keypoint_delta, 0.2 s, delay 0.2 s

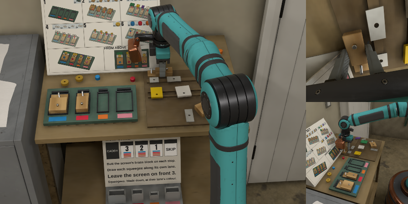R 26 1183 1416, 0 100 0, 5 0 -100, 32. Camera 1211, 0 69 73, 100 1 0

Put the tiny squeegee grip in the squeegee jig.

R498481498502501468498500532
